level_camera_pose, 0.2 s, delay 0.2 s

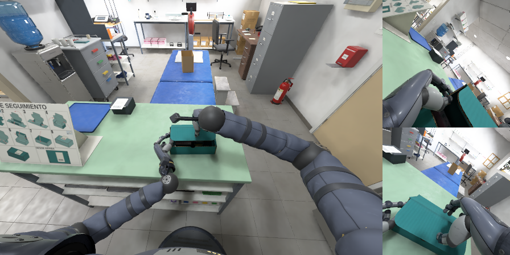R 21 424 396, -9 99 14, -2 -14 99, 52, tips 15 13 124, 24 80 126, 6 81 126, -10 40 66, -22 39 59. L -103 491 407, 39 3 92, 92 0 -39, 0, tips 15 -37 124, 23 -52 126, 6 -52 125, -10 -43 56, -22 -42 51. Base. Head 5 47. Camera 600, 0 73 69, 100 0 0
R505606349491599514498486599052t500500500i500500500m500500500r500500500l500500500 L474623352539503592592500461000t500500500i500500500m500500500r500500500l500500500 B500500500 E500500

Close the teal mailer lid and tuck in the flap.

R504609350491599514498486599053t501500500m500501500 L475623352540504592592500460000t503486495i498508496m499507497
